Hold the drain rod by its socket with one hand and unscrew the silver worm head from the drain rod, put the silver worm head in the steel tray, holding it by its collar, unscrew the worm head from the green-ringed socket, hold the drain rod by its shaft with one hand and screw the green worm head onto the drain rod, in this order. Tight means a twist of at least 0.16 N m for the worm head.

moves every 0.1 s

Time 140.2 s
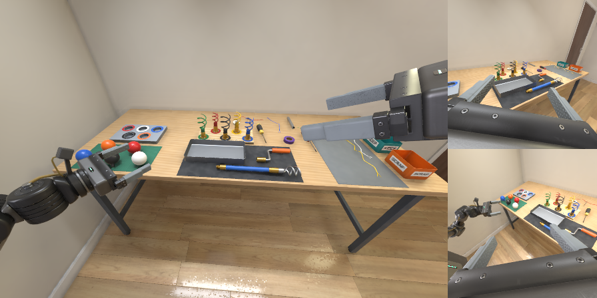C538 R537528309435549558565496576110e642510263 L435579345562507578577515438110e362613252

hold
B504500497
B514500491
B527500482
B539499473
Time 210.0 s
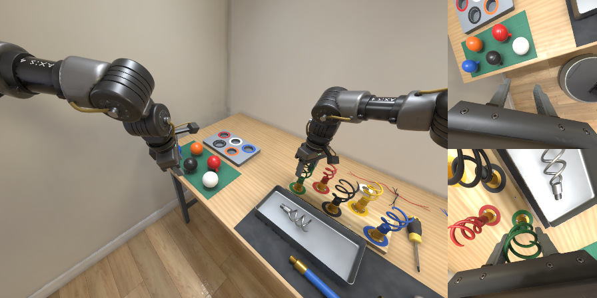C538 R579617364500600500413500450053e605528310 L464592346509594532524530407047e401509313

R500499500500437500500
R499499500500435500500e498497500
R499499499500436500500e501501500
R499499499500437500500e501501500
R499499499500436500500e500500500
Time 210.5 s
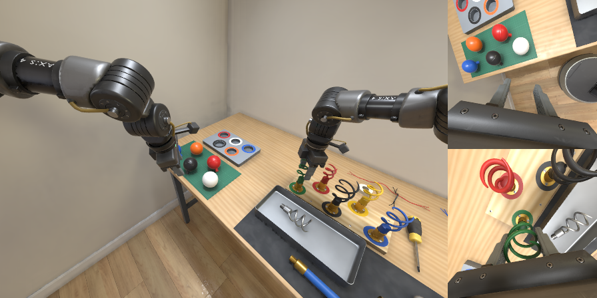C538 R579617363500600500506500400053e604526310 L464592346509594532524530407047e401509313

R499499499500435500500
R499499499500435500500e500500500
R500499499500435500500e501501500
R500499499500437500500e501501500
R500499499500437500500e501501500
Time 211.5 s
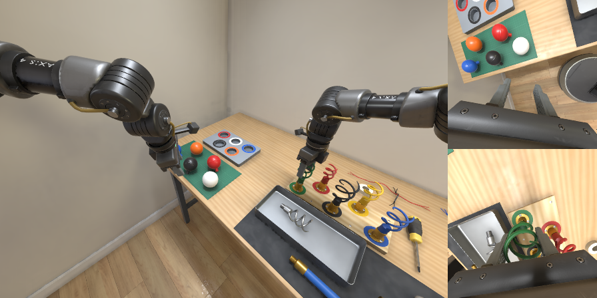C538 R579617363500600500574500567053e604526310 L464592346509594532524529407047e401509313

R500498499500436500500
R500498499500436500500e500500500
R500498499500436500500
R500498499500436500500
R500498499500440500500
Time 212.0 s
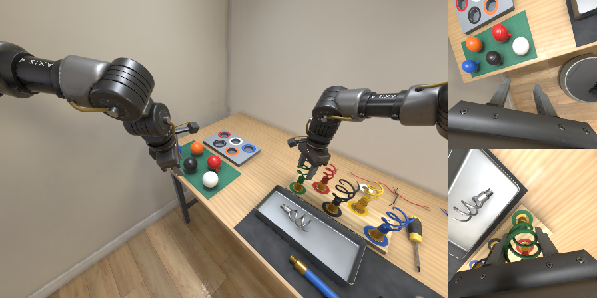C538 R579617363500600500472500596053e603524310 L464592346509594532524529407047e401509313

R500498499500461500500
hold
hold
R500499499500500500500
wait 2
R500499499500502500517
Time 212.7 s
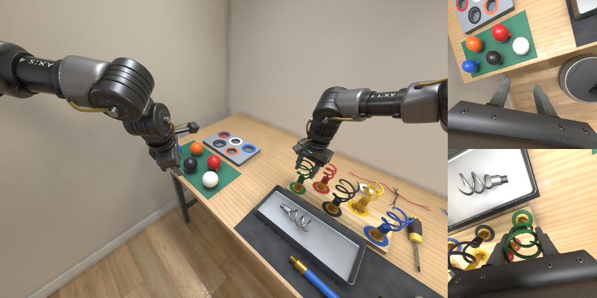C538 R579617363500600500441500580053e602522309 L464592346509594532524530407047e401509313

R500499499500506500500
R500499500500526500500
R500499500500547500500
R500500500500559500500
R500500500500563500500
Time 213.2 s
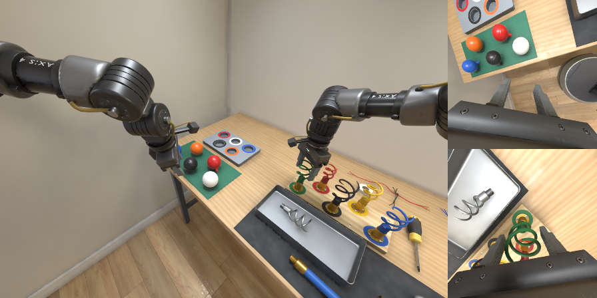C538 R579616364500600500492500600070e604525310 L464592346509594532524530407047e401509313

R500500500500564500500
R500500499500564500500
R500500499500563500500e503506501
R500500500500563500500e500502501
R500499500500564500500e499498500
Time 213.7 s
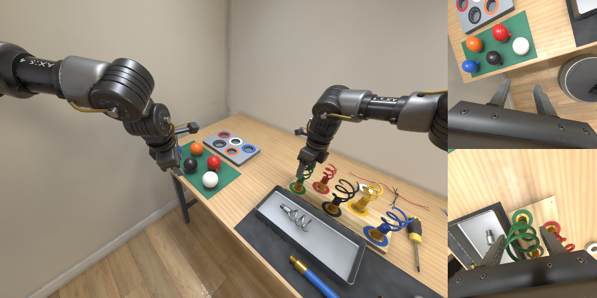C538 R579617363500600500586500550070e606530310 L464592346509594532524530407047e401509313

R499500500500564500500
R499500500500564500500e499498500
R500500500500563500500
R501499500500563500500e500499500
R500500500500563500500e500501500
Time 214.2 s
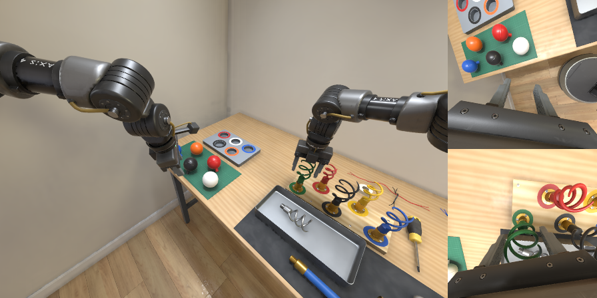C538 R579616364500600500583500445070e606530310 L464592346509594532524530407047e401509313

R500500499500565500500e499498500
R500500499500565500500e499498500
R500499500500564500500
R500500500500563500500e499500501
R500500500500563500500e499499500
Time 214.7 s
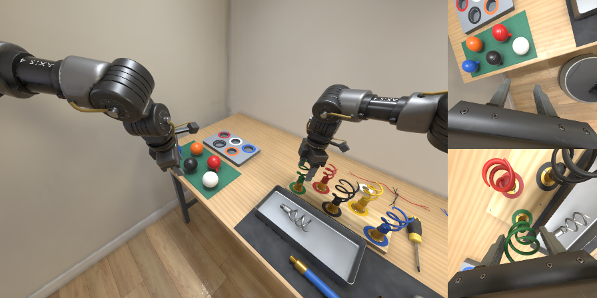C538 R579617363500600500486500401070e606530311 L464592346509594532524530407047e401509313

R500500500500564500500e498497500
R499500500500565500500e499500500
R500499500500564500500e500500500
R500500499500563500500e500499500
R500500499500564500500
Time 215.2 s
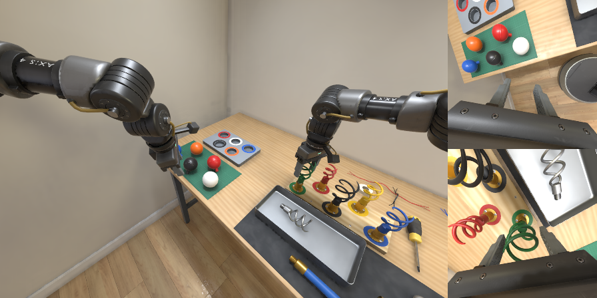C538 R579617363500600500405500470070e606530311 L464592346509594532524530407047e401509313

R500500500500564500500e502507501
R501500500500560500500e502505500
R500500500500539500500
hold
hold
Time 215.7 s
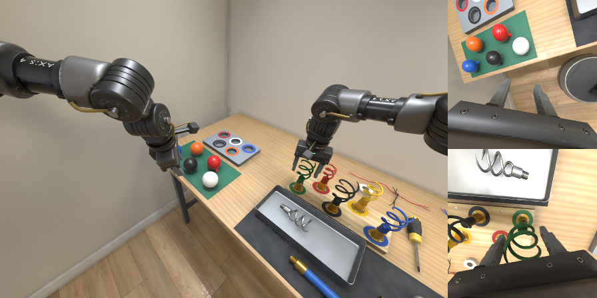C538 R579617363500600500412501548070e606532311 L464592346509594532524530407047e401509313

hold
R500500500500499501471
R500500500500494500500
R500499500500473500500
R500499500500451500500e496488498
R500499500500439500500
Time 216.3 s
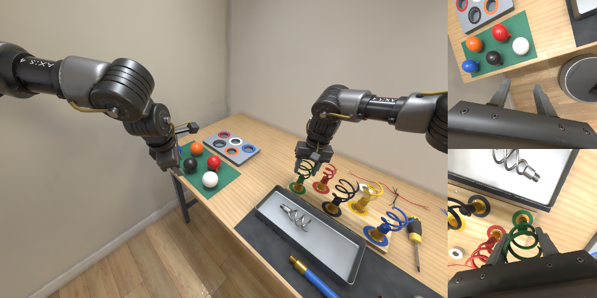C538 R579617363500600500401500515053e605530311 L464592346509594532524530407047e401509313

R500499500500437500500
R500499500500436500500
R499499500500436500500
R499499500500435500500e498495499
R499499500500435500500e500499500
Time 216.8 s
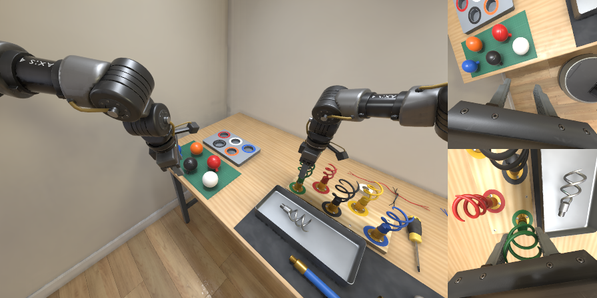C538 R579616364500600500444500417053e603525310 L464592346509594532524530407047e401509313

R499499500500437500500e502502500
R499499499500436500500
R499499499500436500500e500499500
R499499499500436500500e501501500
R499499499500436500500e500500500
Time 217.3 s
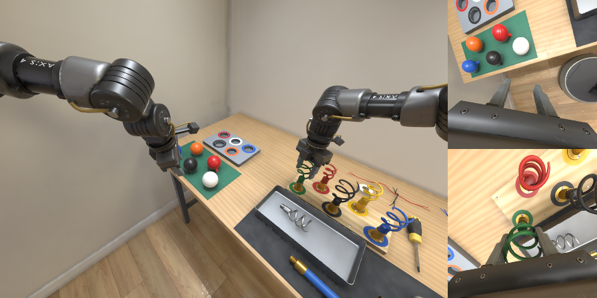C538 R579616363500600500549500413053e604525310 L464592346509594532524530407047e401509313

R499499499500436500500e500501500
R499498499500437500500e501501500
R499498499500436500500
R499498499500436500500e500500500
R500498499500437500500
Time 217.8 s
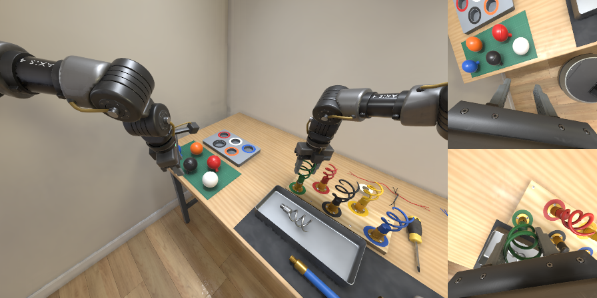C538 R579616364500600500600500507053e604525310 L464592346509594532524530407047e401509313

R500498499500436500500e501501500
R500498499500436500500e500501501
R500498499500436500500e501501500
R500498499500436500500e500500500
R500498499500436500500e500500500
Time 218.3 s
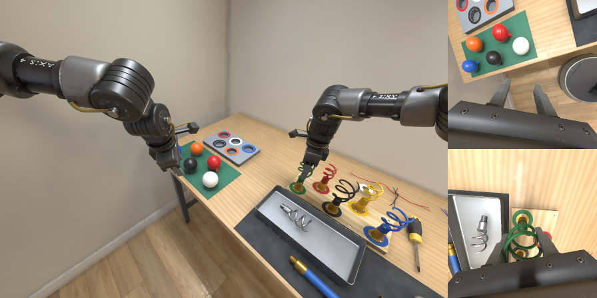C538 R579616363500600500538500593053e604525310 L464592346509594532524530407047e401509313

R500498499500436500500
R500498499500437500500e496493499
R500498499500440500500
R500498500500461500500
hold
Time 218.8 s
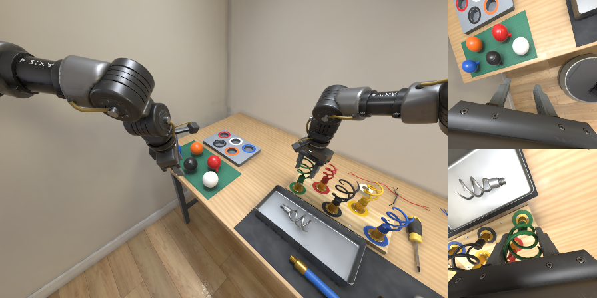C538 R579616363500600500443500582053e602523309 L464592346509594532524530407047e401509313

R500499500500497500500
hold
hold
R500499500500501500517
R500499500500506500500
R500499500500526500500
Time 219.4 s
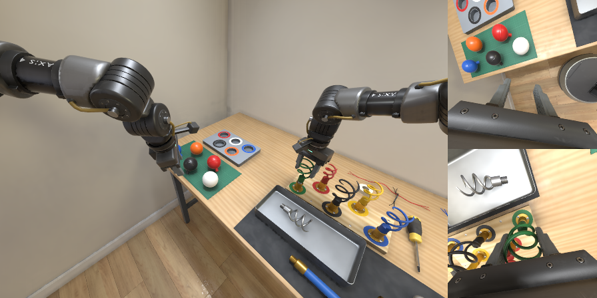C538 R579616363500600500443500582054e602523310 L464592346509594532524530407047e401509313

R500499500500547500500
R500500499500559500500
R500500499500563500500
R500500500500564500500
R500500500500565500500e504509501
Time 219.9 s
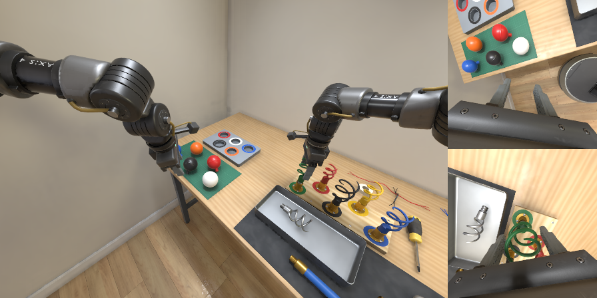C538 R579615364500600500536500593070e605528310 L464592346509594532524530407047e401509313

R500500499500563500500e501503501
R500500500500564500500e500499500
R500500500500564500500
R500500500500564500500e499499500
R500500499500563500500
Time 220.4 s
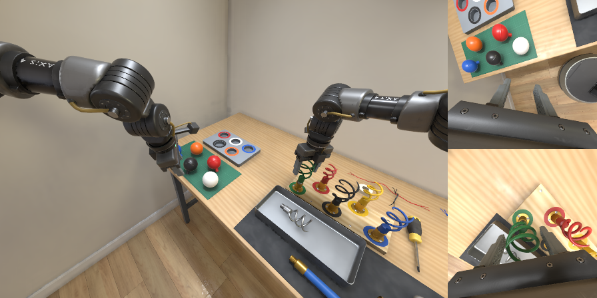C538 R579616364500600500600500508070e606530310 L464592346509594532524530407047e401509313

R500499500500564500500e499498500
R500500500500565500500e499498500
R500500500500565500500e498498501
R499500499500564500500e499498500
R500500500500564500500
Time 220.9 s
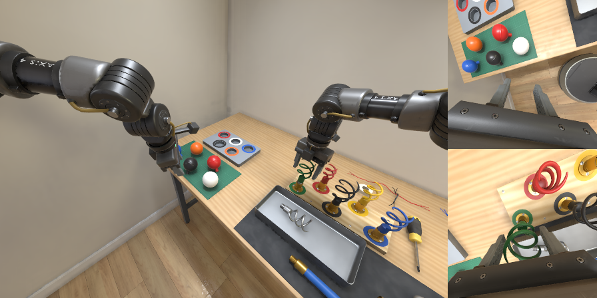C538 R579616363500600500550500413070e606529310 L464592346509594532524530407047e401509313

R500499500500564500500e499499500
R500500500500564500500e499499500
R500499499500564500500e499498500
R500500499500564500500e500500500
R500500500500564500500e500501500
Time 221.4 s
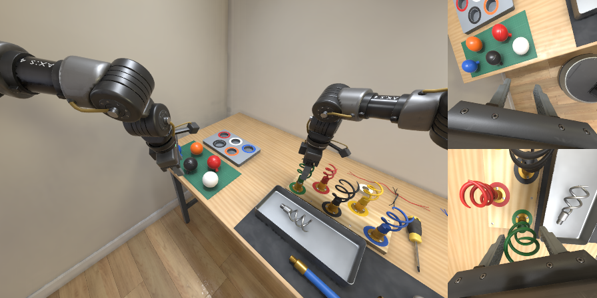C538 R579615363500600500444501417070e606529310 L464592346509594532524530407047e401509313

R500500500500564500500e500501500
R500500500500564501500e501501500
R500500500500563501500e500499500
R500500500500564500500
R500499500500561500500e502506501
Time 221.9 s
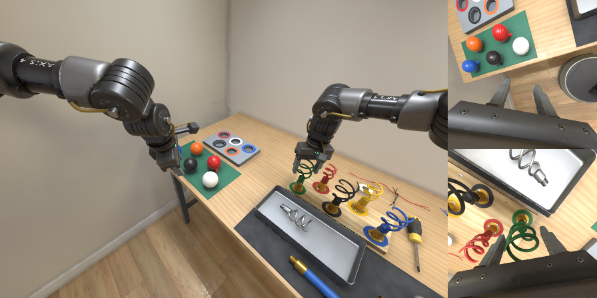C538 R579616364500600500401500515070e606530311 L464592346509594532524530407047e401509313

R500500499500539500500
R500500500500516500500
hold
hold
hold
R500500500500498500471
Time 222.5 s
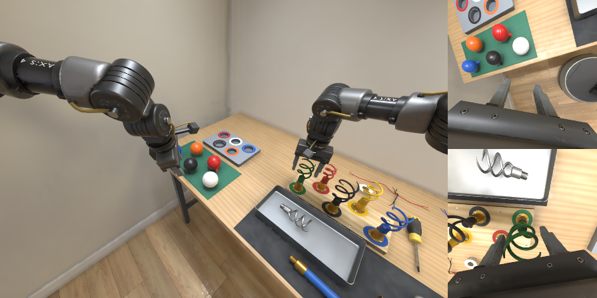C538 R579616364500600500412500548070e606531311 L464592346509594532524530407047e401509313

R500500499500494500500
R500500499500474500500
R500499500500452500500
R500499500500439500500e495487498
R500499500500435500500
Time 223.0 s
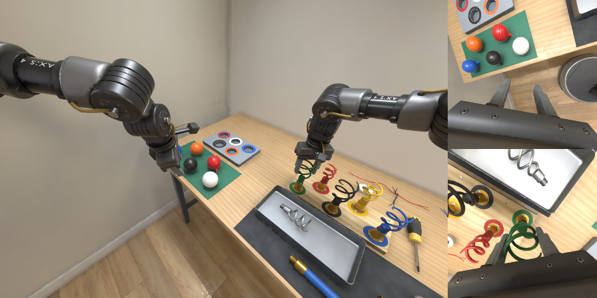C538 R579616363500600500400500494054e605529310 L464592346509594532524530407047e401509313

R500499500500435500500
R500499500500436500500
R499499500500437500500e498496500
R499499500500437500500
R499499500500436500500e500500500
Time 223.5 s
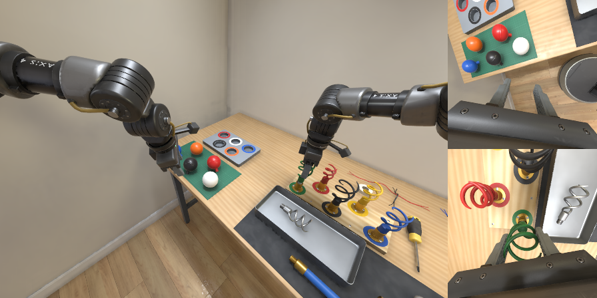C538 R579616363500600500462500407054e603525310 L464592346509594532524530407047e401509313

R499499500500435500500e501502500
R499499499500437500500e502503500
R499499499500437500500e501501500
R499499499500437500500
R499499499500435500500e500500500
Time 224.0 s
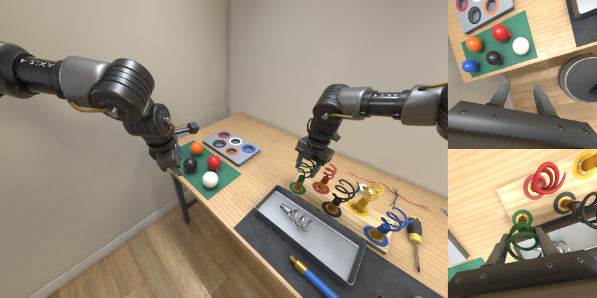C538 R579615364500600500567500426054e604524309 L464592346509594532524530407047e401509313

R499499499500435500500e501502500
R499499499500436500500
R499499499500436500500e500500500
R499499499500436500500
R500499499500437500500e501501500
